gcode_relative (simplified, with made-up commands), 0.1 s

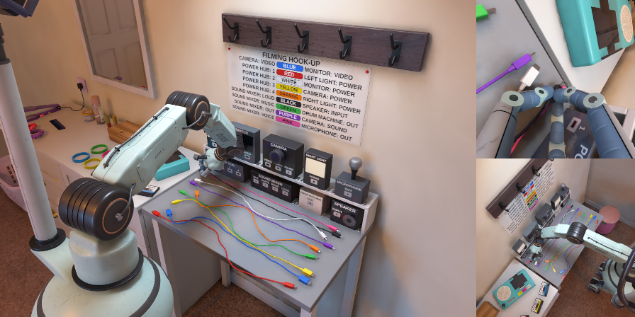R 599 300 47, -1 70 -71, 86 37 35, 4, tips 0 -11 146, 4 3 143, -10 9 147. Base. Camera -289 -666 863, 65 56 -51, 64 -77 -4

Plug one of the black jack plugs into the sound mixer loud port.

G91 G1 X-1.4 Y-8.7 Z1.4 A0.5 B-0.1 C-2.0 S0.0
